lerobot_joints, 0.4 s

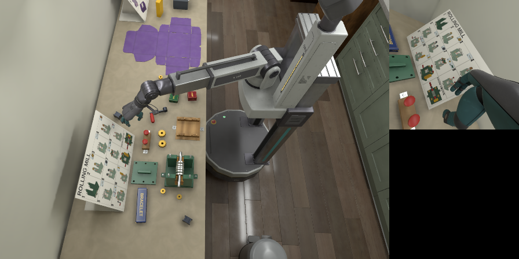R joints -24 97 160 -3 -62 -6, 727 298 199, 2 -11 -99, 89 46 -3, 43, tips 15 19 122, 24 77 123, 7 76 123, -9 31 78, -18 32 70. Torso joints 704. Base. Camera 512 961 1370, -7 -47 -88, -100 3 6
{"j1.pos": -23.6, "j2.pos": 97.1, "j3.pos": 159.9, "j4.pos": -2.8, "j5.pos": -61.6, "j6.pos": -5.6, "grip.pos": 46, "thumb_x.pos": 15.3, "thumb_y.pos": 18.7, "thumb_z.pos": 122.2, "index_x.pos": 23.6, "index_y.pos": 76.6, "index_z.pos": 122.9, "middle_x.pos": 6.5, "middle_y.pos": 76.4, "middle_z.pos": 122.7, "ring_x.pos": -9.1, "ring_y.pos": 31.4, "ring_z.pos": 78.4, "little_x.pos": -17.9, "little_y.pos": 31.9, "little_z.pos": 69.9, "t1.pos": 704.0, "forward.pos": 0.0, "left.pos": 0.0, "turn_left.pos": 0.0}

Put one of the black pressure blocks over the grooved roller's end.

{"j1.pos": -22.2, "j2.pos": 96.6, "j3.pos": 163.1, "j4.pos": -0.6, "j5.pos": -60.8, "j6.pos": -8.7, "grip.pos": 47, "thumb_x.pos": 15.3, "thumb_y.pos": 18.7, "thumb_z.pos": 122.2, "index_x.pos": 24.0, "index_y.pos": 76.0, "index_z.pos": 122.9, "middle_x.pos": 6.6, "middle_y.pos": 76.5, "middle_z.pos": 122.7, "ring_x.pos": -9.1, "ring_y.pos": 31.2, "ring_z.pos": 77.6, "little_x.pos": -18.2, "little_y.pos": 32.6, "little_z.pos": 70.0, "t1.pos": 704.0, "forward.pos": 0.0, "left.pos": 0.0, "turn_left.pos": 0.0}
